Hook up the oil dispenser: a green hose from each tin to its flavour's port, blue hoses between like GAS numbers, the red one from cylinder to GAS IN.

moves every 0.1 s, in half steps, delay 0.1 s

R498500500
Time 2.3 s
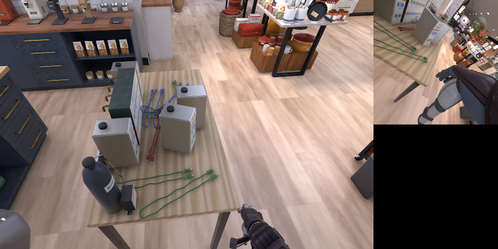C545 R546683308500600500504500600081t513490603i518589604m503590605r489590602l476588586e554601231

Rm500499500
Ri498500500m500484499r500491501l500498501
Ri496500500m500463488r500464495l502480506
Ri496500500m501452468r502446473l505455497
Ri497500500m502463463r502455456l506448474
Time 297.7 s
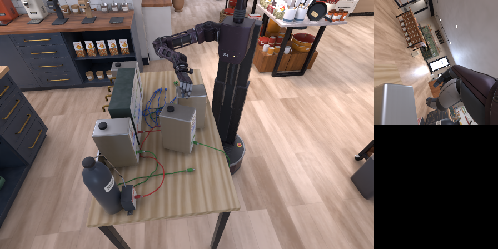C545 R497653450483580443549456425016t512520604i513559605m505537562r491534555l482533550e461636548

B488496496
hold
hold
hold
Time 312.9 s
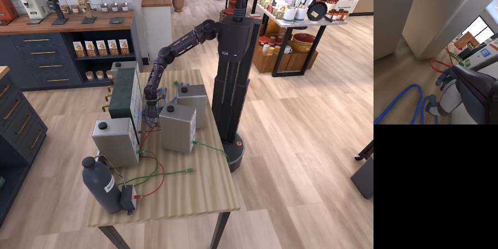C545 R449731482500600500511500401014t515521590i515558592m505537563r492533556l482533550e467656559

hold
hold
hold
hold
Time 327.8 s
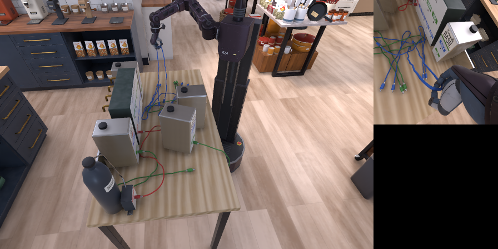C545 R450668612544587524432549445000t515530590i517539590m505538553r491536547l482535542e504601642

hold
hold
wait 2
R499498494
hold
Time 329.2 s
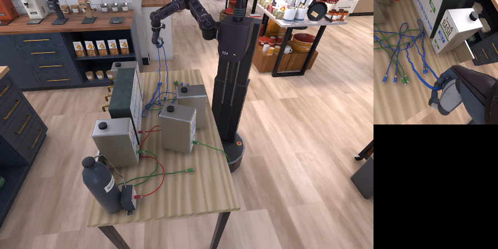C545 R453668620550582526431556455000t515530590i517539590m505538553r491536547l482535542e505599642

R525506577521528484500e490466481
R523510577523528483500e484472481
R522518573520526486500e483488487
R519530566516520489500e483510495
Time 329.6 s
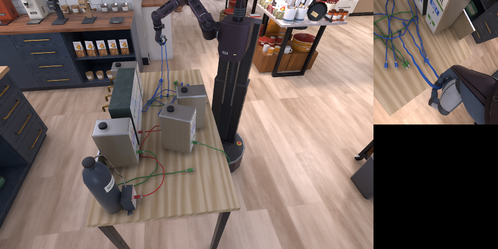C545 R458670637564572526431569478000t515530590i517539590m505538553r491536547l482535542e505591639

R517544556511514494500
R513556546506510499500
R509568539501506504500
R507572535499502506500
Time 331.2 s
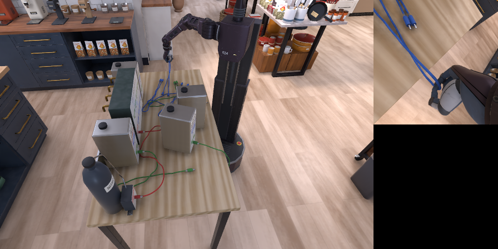C545 R464726667558580515420559487000t515530590i517539590m505538553r491536547l482535542e505633645

R503546507e505562485
R505540505499500504500e507558484
R504530501e505544485
R504518501501500504500e502530491
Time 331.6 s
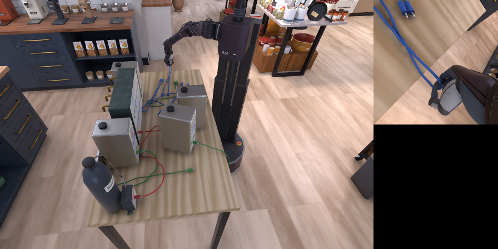C545 R465736669555583513418556487000t515530590i517539590m505538553r491536547l482535542e506646642

R502508500e501516494
hold
R501498496
hold
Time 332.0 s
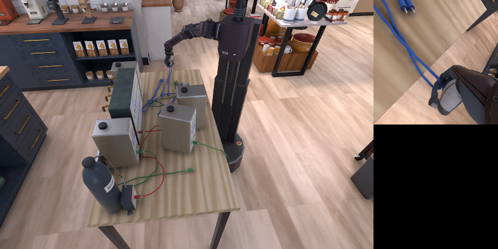C545 R465738670554583514418555488000t515530590i517539590m505538553r491536547l482535542e507649641

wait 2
Rt500502500i500498499l500500501
Rt499491506i498513506m500499504r500500501
Rt498477509i496531509m500498507r500499504l501498504
Rt497473508i496536508m500499505r500498505l501498506
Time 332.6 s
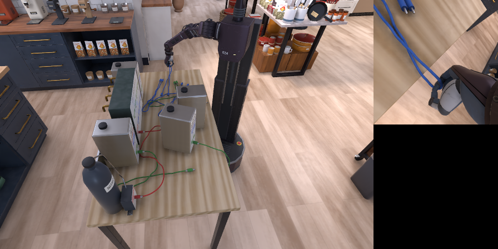C545 R465738669554583514418555488000t514529591i516540592m505538553r491536547l481535543e507649641

Rt499479504i497534503m500500506
R502498498i499525499m500500505
R502492498i500517497m500500505r500500502
R502482498500500498500i500510498m499500504l500500501
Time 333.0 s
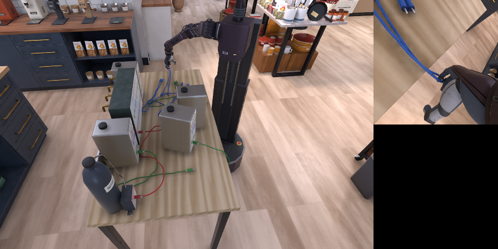C545 R465738670554583514418555488042t512503599i513579600m505537562r491534552l482533549e507649641

R501468496i500504499m499500500l500500501
R501456496500500498500i500494501m500500498r500500501
R501448496498500498500i500490502r500500501
R502444498i500490502
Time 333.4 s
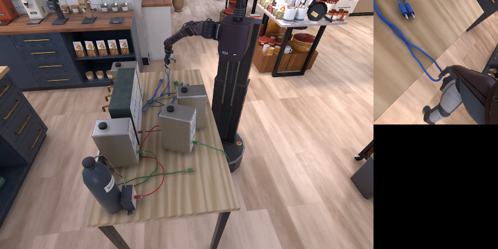C545 R465732669555583514418556487047t513502599i513587598m505537564r491535554l482533550e508644643

R502450498500500498500i500494501
R502462498500500498500r500499501
R501476496
R501488496
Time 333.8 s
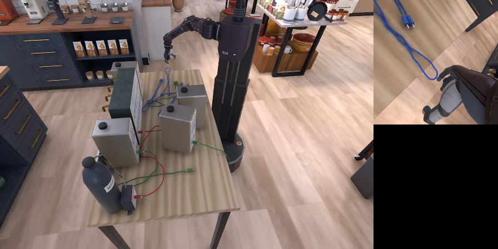C545 R465722670556582513419557487042t513502599i513577600m505537562r491534555l482533550e510636646

hold
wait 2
Rt500499501i500502502
Rt500495503i499506504
Rt502491504i500509504
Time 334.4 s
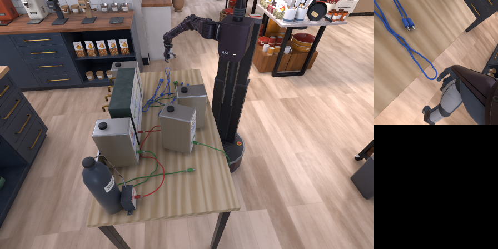C545 R465721669556582513419557487042t513502599i513577600m505537562r491534555l482533550e510635646

Rt501489503i500507503
Ri501506501
Rt499496500
hold
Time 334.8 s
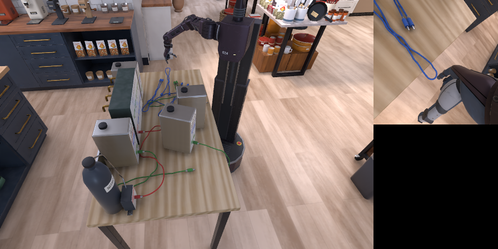C545 R465721669556582513419557487059t514491603i512588604m505537562r491534555l482533550e510635646

hold
hold
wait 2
B503504497
B509512490
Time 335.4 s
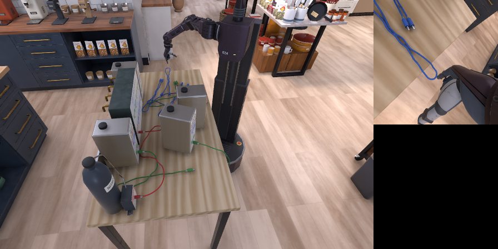C545 R465721669556582513419557487060t513490603i513588604m505537562r491534555l482533550e510635646

B517522481
B525531473
B532538466
B537544461
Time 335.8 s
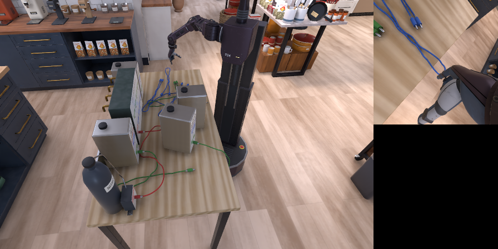C545 R477721665556582509418557492060t513490603i513588604m505537562r491534555l482533550e519635641

B539547458
B541549456
B542550455
B539547458
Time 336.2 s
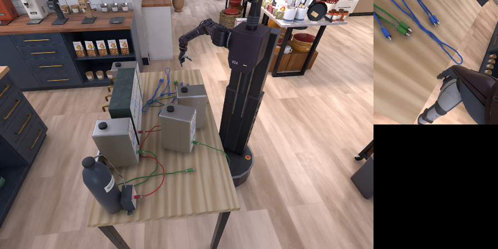C545 R501721652557582502418557502060t513490603i513588604m505537562r491534555l482533550e538635623

B536544461
B531538467
B525531473
B517521481
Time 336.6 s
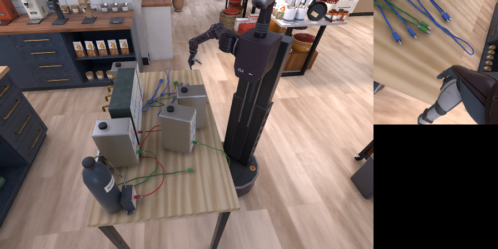C545 R519721639557582496419557512060t513490603i513588604m505537562r491534555l482533550e554635605

B509511489
hold
hold
hold
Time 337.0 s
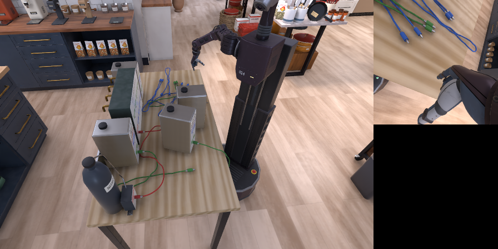C545 R524721636557582494419557514060t513490603i513588604m505537562r491534555l482533550e559636600

hold
hold
hold
hold
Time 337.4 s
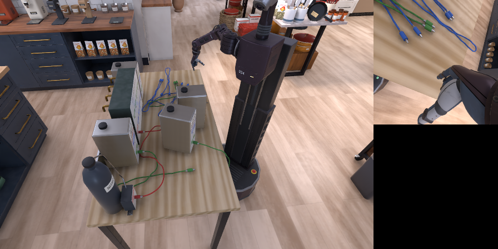C545 R524721636557582494419557514060t513490603i513588604m505537562r491534555l482533550e559635600

hold
hold
hold
hold
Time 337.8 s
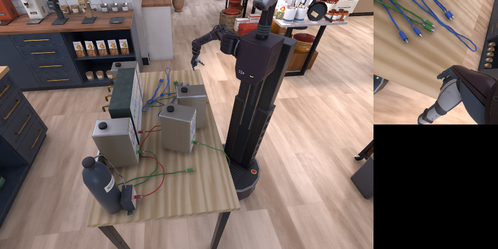C545 R524721636557582494419557514060t513490603i513588604m505537562r491534555l482533550e559635600

hold
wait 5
R494500491498500502500t500515501i500490501
R486500482494498503500t500517501i500488501
R476502472491498506500t500516501i500488501
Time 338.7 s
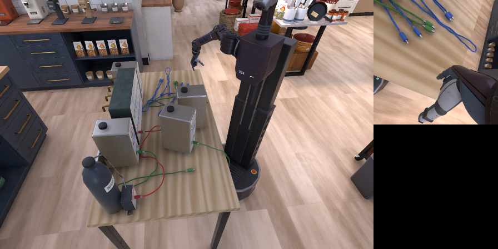C545 R523721635556583493418556513051t513496604i513583605m505537562r491534555l482533550e559635600

R466502462487498509500t500514500i500489499
R454506452484496513500t500514500i500489500
R444508441479496516500t500512500i500489500
R433510429475496519500t500504500i500489500
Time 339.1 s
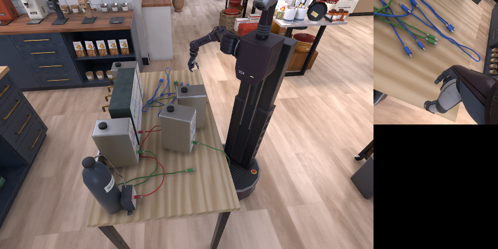C545 R515723628550585486414551506025t513515604i513568605m505537562r491534555l482533550e558638599

R426510421472498522500t500501500i500495500
R421512415470498524500t500501500i500495500
R416512412468498526500t500499500i500499500
R416514412468500526500t500504499i500494499m500500499r500500499
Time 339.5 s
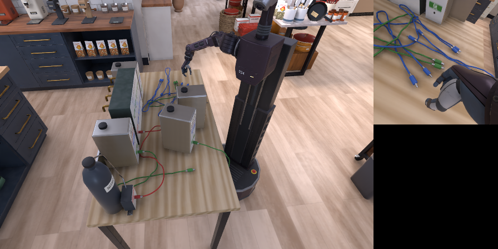C545 R499725612537588470408538495018t513518604i513560605m505536562r491534555l482533550e555646597

R416514412469502528500t500502500i500499500m500501500r501500500e464556472
R420514413469504528500t500504499i500496499m500500499e464554470
R423512417471504528500t500500501i500501500m500500501e465556464
R431512426474504525500t500503500i500497500m500499500
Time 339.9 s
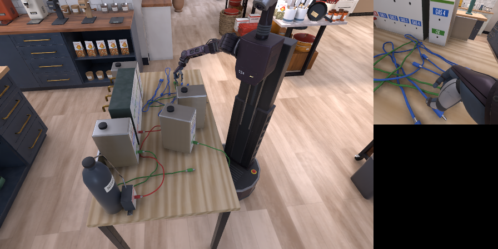C545 R482728594520584450402517490014t513521604i513557605m505537562r492534555l482533550e548657592

R439510434479504520500t500498501i500502501m500500501r499500500
R451508446483504518500t500499500
R461506457487504515500t500499500
R474506468490504510500
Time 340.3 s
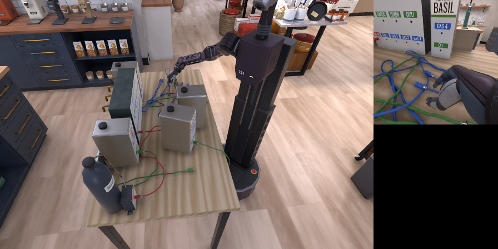C545 R469730581507578438400502491015t513520605i513558606m505537562r491534555l482533550e542666585

R483504477493502505500i499500500
R491500485
hold
hold
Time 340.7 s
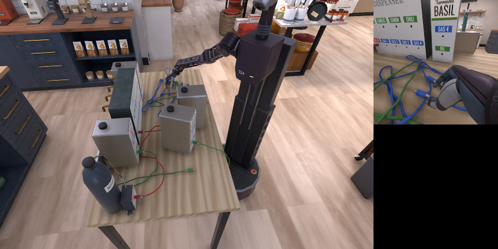C545 R466731578503575434400498492015t513520604i513559606m505537563r491533555l482533550e539670581

hold
hold
R502500498
hold
hold
R502498498
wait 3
R499504486500502502500
R497512474
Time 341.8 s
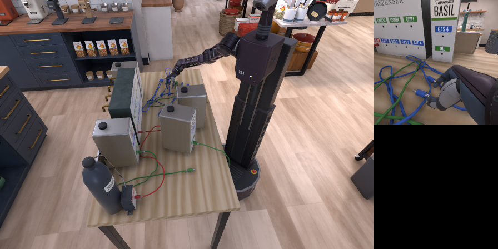C545 R466731578503576435400498492015t513520604i512559606m505537563r491533555l482533550e539670581

R497522462
R496528456
R498532466
R498530478
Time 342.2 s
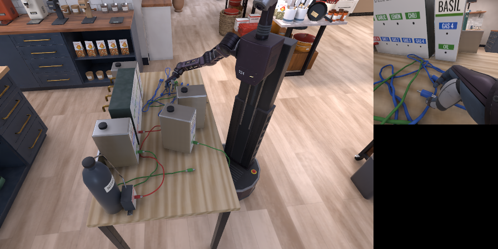C545 R465735572502576435400497493015t513520604i512559606m505537563r491533555l482533550e540673579

R500524492
R501516496
hold
Rt498500500
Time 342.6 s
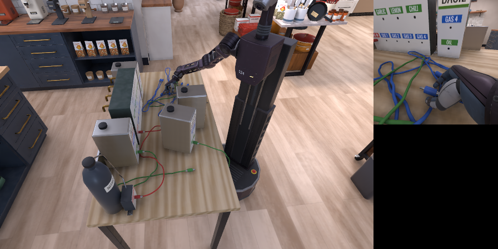C545 R465740569502575434400497493015t514520604i513559606m505537563r491533555l482533550e538675575

R501504496500500500500
Rt498504500i500493499
hold
hold
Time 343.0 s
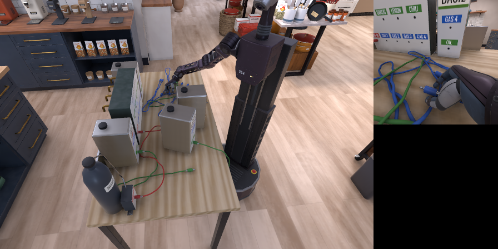C545 R465740569502575434400497493014t515521604i513558606m505537563r491533555l482533550e537676575

Rt498504500i501495500
R499504496t497504500
Rt497504500i500496500
Rt497505500i500495500
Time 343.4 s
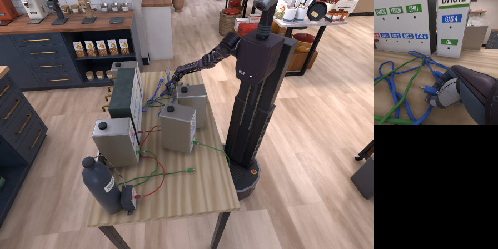C545 R465740569502575434400497493008t515523605i513551605m505537563r491533555l482533550e537676575

Rt497506499
Rt497505499
Rt498514496i502488496m500500499r500500499
Rt500525490i504478489m500500497r500500498l500500498
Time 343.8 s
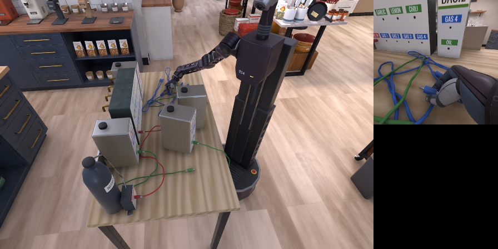C545 R465740569502575434400497493005t515525605i513548606m505537563r491533555l482533550e537676575

Rt501533484i506470482l501500498
R502498498t501527486i505477485m500500497r500500497
R502490498t501524488i504479487m500500497l501501498
R500476498t501521490i504482490r500500498
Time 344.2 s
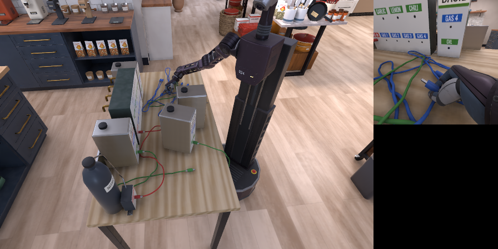C545 R465740569502575434400497493000t515534603i515540603m505537559r491533553l482533548e537676575

R500460498t500516493i502487493m500500497r500500498l500500498
R502450498t500513495i502489495r500500498l500500498e527476534
R504450497t500511496i502491496m500500498r500500498e524472532
R503460495t501514494i502487494m500500498r500500498l500500498
